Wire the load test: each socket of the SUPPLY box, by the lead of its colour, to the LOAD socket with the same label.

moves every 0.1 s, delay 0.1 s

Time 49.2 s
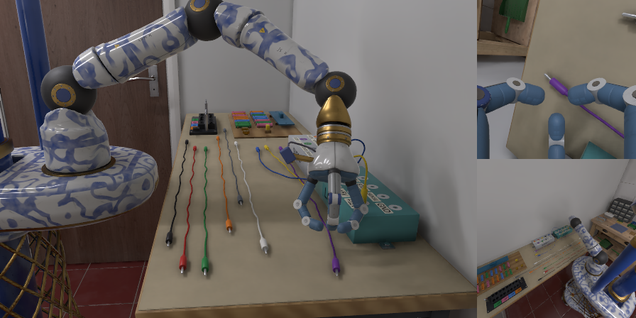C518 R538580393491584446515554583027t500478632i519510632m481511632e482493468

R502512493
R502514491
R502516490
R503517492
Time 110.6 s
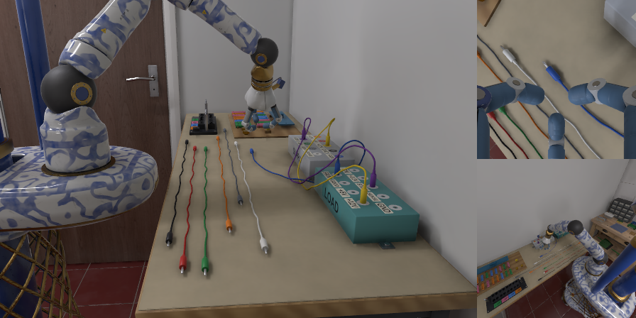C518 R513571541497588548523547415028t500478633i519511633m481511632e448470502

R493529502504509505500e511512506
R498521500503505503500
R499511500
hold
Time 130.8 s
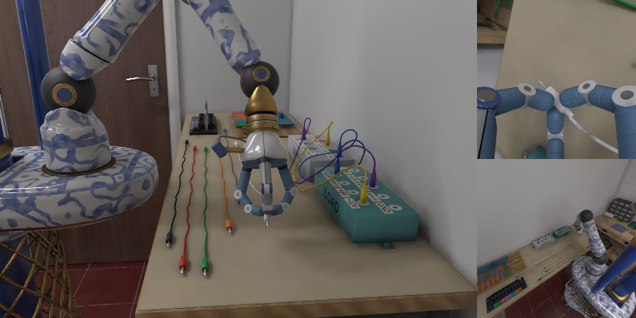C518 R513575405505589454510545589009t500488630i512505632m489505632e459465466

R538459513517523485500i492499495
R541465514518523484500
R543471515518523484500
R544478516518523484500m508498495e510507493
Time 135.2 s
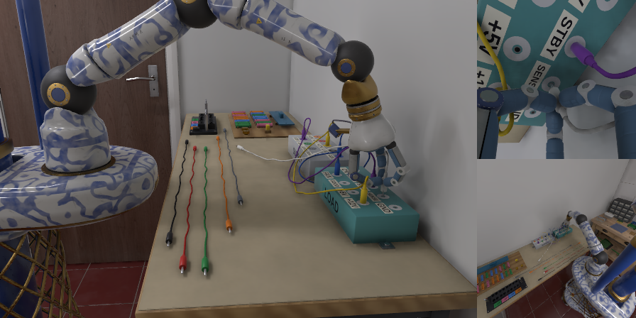C518 R572572429535594503593465508006t500491629i512505632m489504632e479487456

R500504500
R500504500
R500504500
R500505500
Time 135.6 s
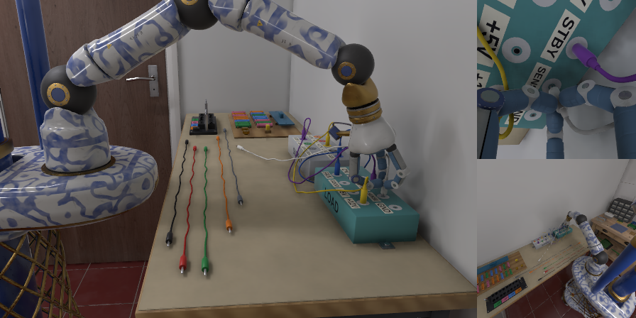C518 R572574429535594503593465508006t500492629i512505633m489505633e480488456

R500505500
hold
R500503500501500501500
R500503500
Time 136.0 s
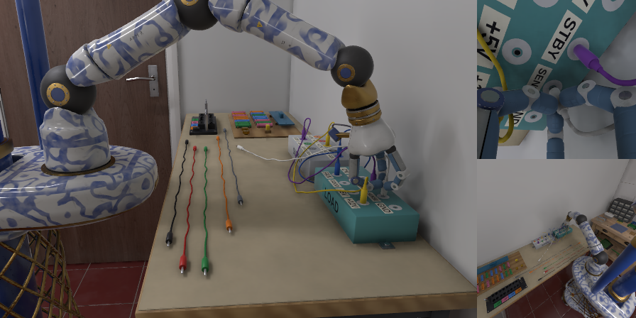C518 R572574429535594503593465508006t500493628i512505633m489505633e480488456

hold
hold
hold
hold
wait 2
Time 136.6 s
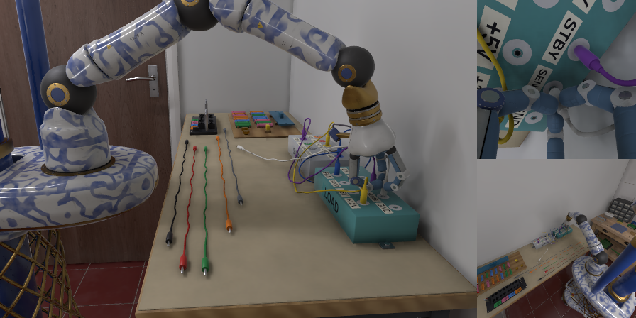C518 R572575429534594504593465508006t500493628i512505633m489505633e480488455

hold
hold
hold
hold
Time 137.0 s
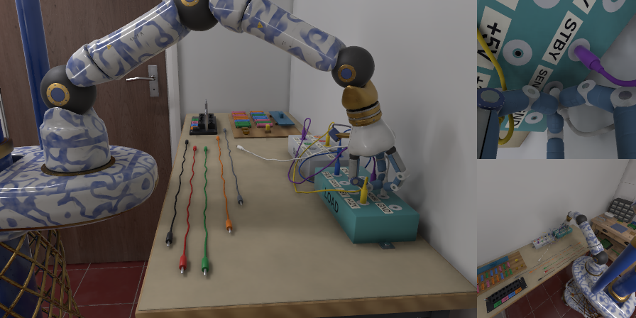C518 R572575429534594504593465508006t500493628i512505633m489505633e480488455

hold
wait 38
R501500500t500506497i483492486m517492486
R501498500t500501501i489496492m510496492
R501495500t500494504i498501498m501501498
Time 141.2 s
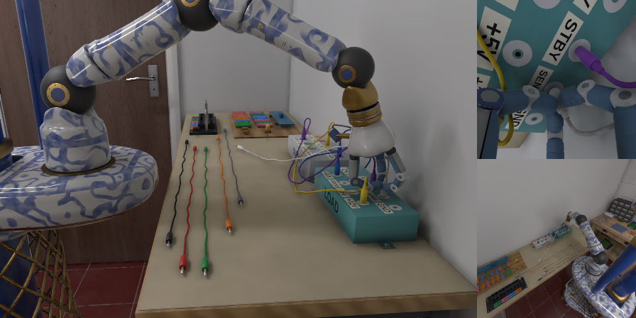C518 R572575429534594504594466508006t500493628i512505633m489505633e480489455

R501492500t500491504i502504499m497504499
R501487500t500491504
R501486500t500502501i499502500m500502500
R501491500i500501501m500501501
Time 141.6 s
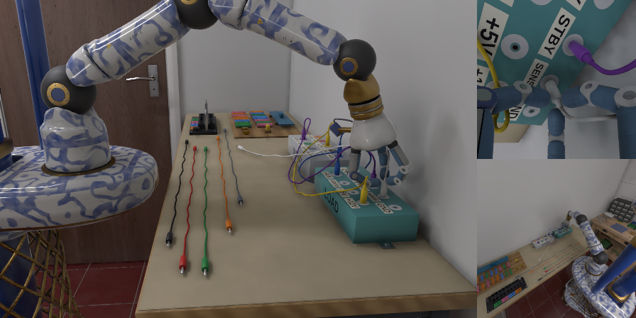C518 R572571429534594504593465508015t500484633i513507632m487508632e479488455

R501495500t500506500m500500501
Rt500505500m499500500
R500499500t500504500
Rt500505500
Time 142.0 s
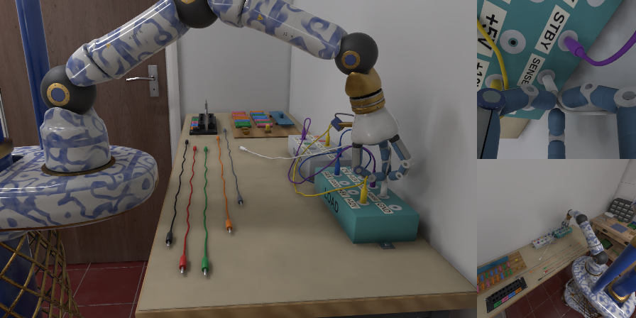C518 R573569429534594504594466508010t500492633i513508633m486508633e479487455

Rt500505500
Rt500505500
Rt500506499
R501503500t500504497i495497497m505497498
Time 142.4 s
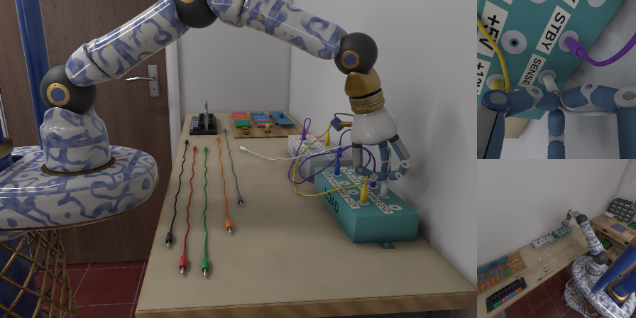C518 R572569429534594504594466508008t500495634i513508633m486508632e479487455

R501506500t500507494i490494494m510495495
R501508500t500509492i487492491m512493492
R502509500t500508494i490494493
R502511500
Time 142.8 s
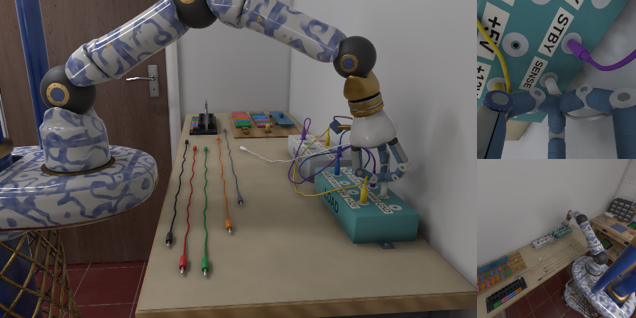C518 R572571429534594504593465508000t500498631i508505630m492505630e479487455

R502513500t500507496
R502514500i491494495m507495495e504508503
R502516501
R502515501
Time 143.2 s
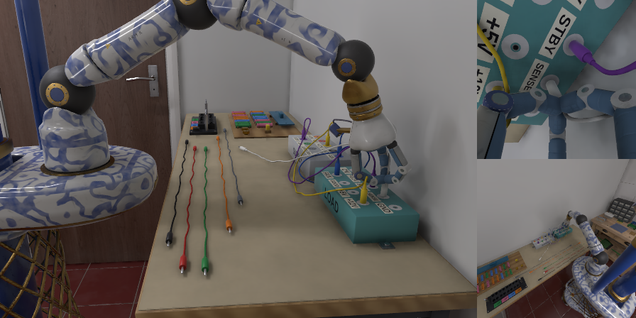C518 R572572429535594504593465508000t500499629i508507629m492506629e480488456

Ri492493496
R502509501t500501499i495495498m504496498
R502504501t500492502i500498501m499499501
R502501500t500487503i505501503m495501503
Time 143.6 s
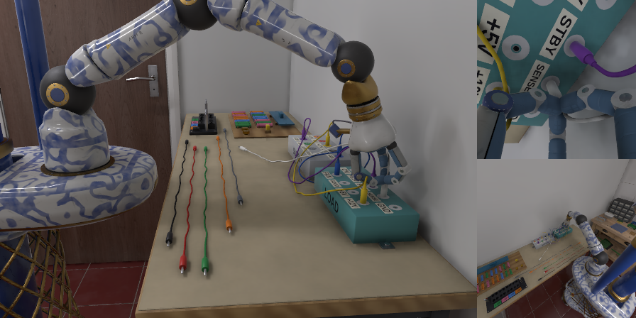C518 R572572429535594504593465508000t500498629i508506629m492506629e480488456

R502498500t500487504i506502505m495503504
R501494500t500489503i506503504m496503503
R500494500t500492502i502501501
Rt500496501
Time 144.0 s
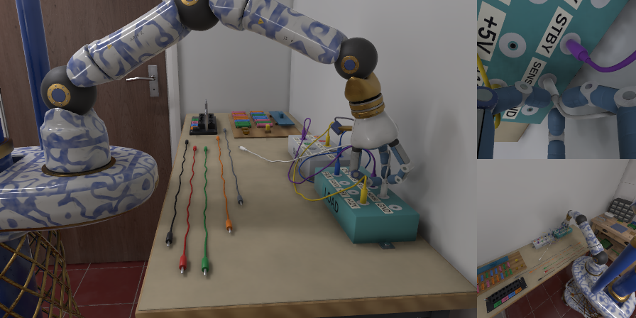C518 R573571429534594504594466508015t500483633i514508633m487508633e480488456

hold
hold
R492490500501502502500t500497500i503502500m497502500
R483480501502505504500t500494500i506503500m494503500
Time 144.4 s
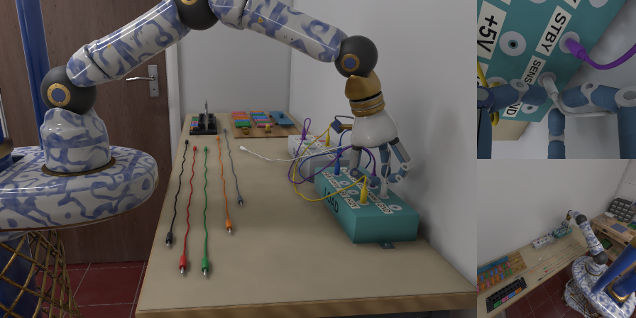C518 R572570429534594504594466507018t500481633i514508632m486508633e480488456

R473472510503509507500t500495499i505503500m495503500
R467470522505511510500t500499499
R467473535506512511500t500502499
R469480543506513511500t500502500
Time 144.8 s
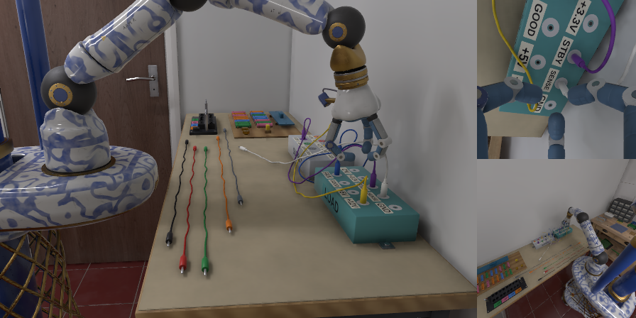C518 R560558435524597505597476493029t500476633i519511632m481511633e473479461

R472487549505512512500
R475491553505511511500
R477494554505511511500
R477497554505511511500e491496524
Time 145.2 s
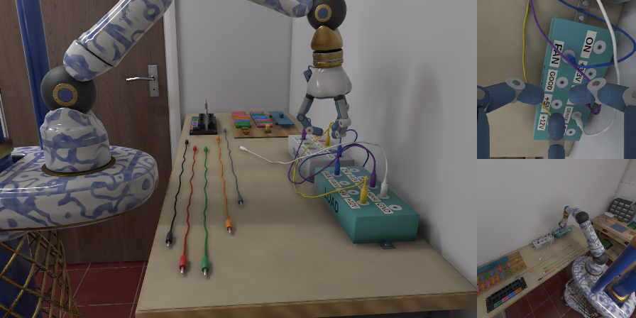C518 R548553456511599509596492475028t500478633i519511633m481511633e466472471

R478499555505511510500e491497523
R478501555506511510500e491497520
R478503553506511510500
R478505553505510509500
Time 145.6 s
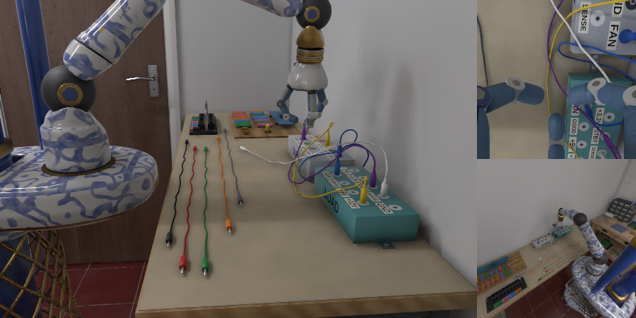C518 R537553479498599516591508459028t500478633i519511633m481511633e462470480

R478507554505510509500
R478509553505510509500
R479512552505510509500
R479514552505510509500
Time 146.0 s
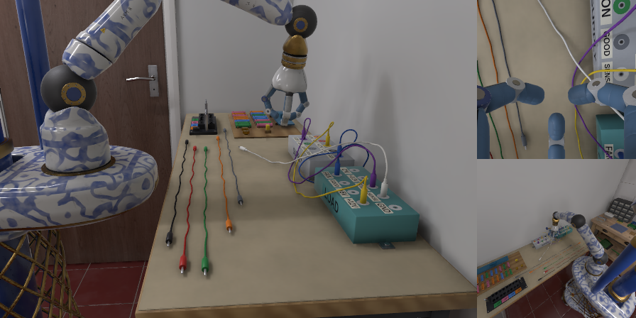C518 R527556503488596523581523447028t500478633i519511633m481511633e458469487

R479515552505510509500
R479517550505510508500e497508518
R479519550505510508500
R479520550505510508500
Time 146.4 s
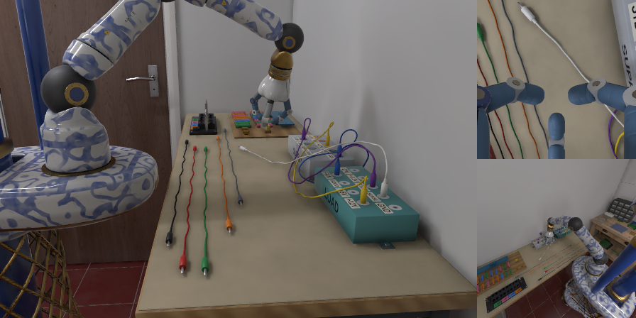C518 R518564525480593532568537437028t500478633i519511633m481511633e457472494

R480524548505510509500
R481527545505510509500
R486529535505510508500
R490529523504508506500
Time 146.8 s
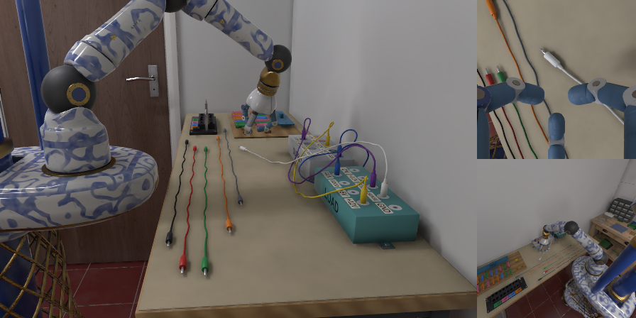C518 R509574546473587541553549431028t500478633i519511633m481511633e458477502

R495526511503505504500
R498520504502503502500
R500511500501502501500
hold
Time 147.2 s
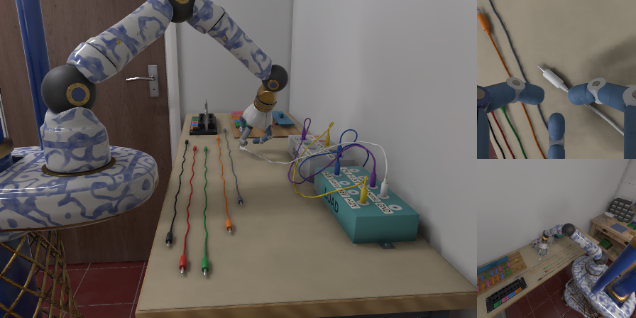C518 R506584550471584546545554429028t500478633i519511633m481511633e461483504

hold
hold
R499502502
R498504504
R496506507
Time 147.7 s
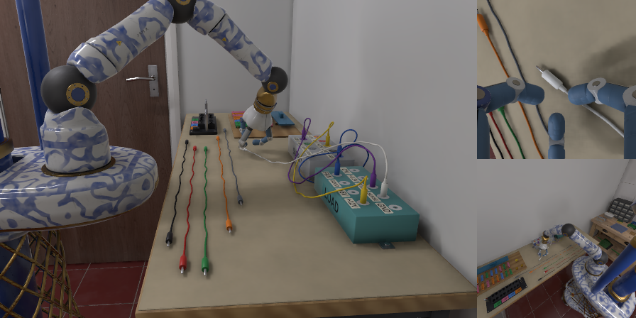C518 R506585551471584546544555429028t500478633i519511633m481511633e462483504

R495507510500499500500e498504508
R494508511e498505509
R494508510e498505507
R496508506500499500500
